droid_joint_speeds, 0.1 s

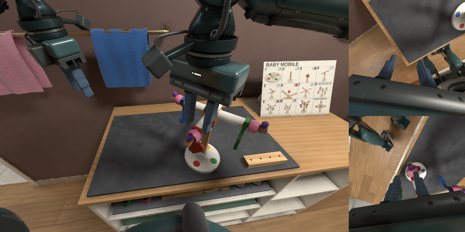R joints 118 19 -82 106 -59 98 -53, 321 -14 1146, 0 0 -100, 58 82 0, 30. L joints 135 61 -106 106 -65 101 15, 402 291 1160, 8 -4 -100, -50 -87 -1, 48. Torso joints 385. Base. Head 7 39. Camera 115 10 1324, 77 9 -63, 12 -99 0

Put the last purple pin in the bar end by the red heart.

[0.35, 0.49, -0.16, 0.09, 0.31, -0.01, 0.82, 0.72, 0.01, -0.01, 0.01, -0.02, 0.01, 0.02, 0.00, 0.57, -0.009, 0.000, 0.000, 0.00, 0.00, 0.00]
